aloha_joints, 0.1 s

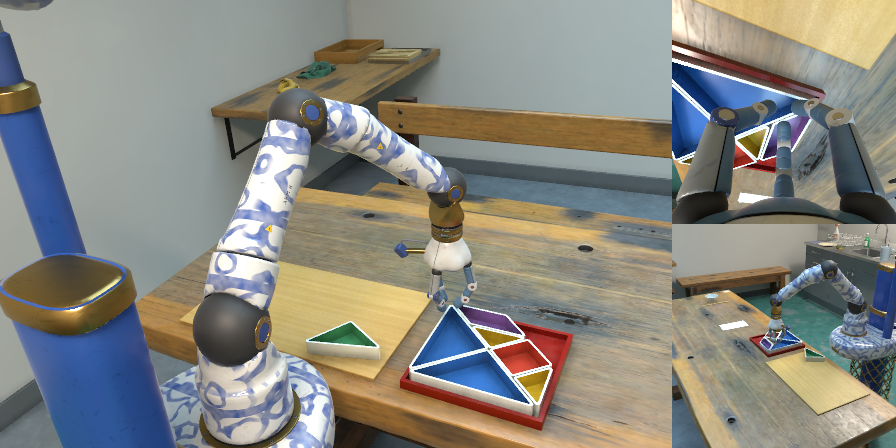R joints -7 41 -36 100 30 50 -30, 512 -156 80, 0 1 -100, 98 -20 -1, 22, tips 0 -19 146, 16 9 147, -17 10 147. Torso joints 479. Base. Camera -468 -534 790, 75 48 -44, 50 -86 -9
[-0.124, 0.707, -0.625, 1.737, 0.522, 0.876, -0.531, 0.15, 0.000, -0.019, 0.146, 0.016, 0.009, 0.147, -0.017, 0.010, 0.147, 0.479, 0.000, 0.000, 0.000]

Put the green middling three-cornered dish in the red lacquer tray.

[-0.288, 0.597, -0.672, 1.947, 0.515, 0.794, -0.353, 0.16, 0.000, -0.019, 0.146, 0.016, 0.010, 0.147, -0.017, 0.010, 0.147, 0.479, 0.000, 0.000, 0.000]
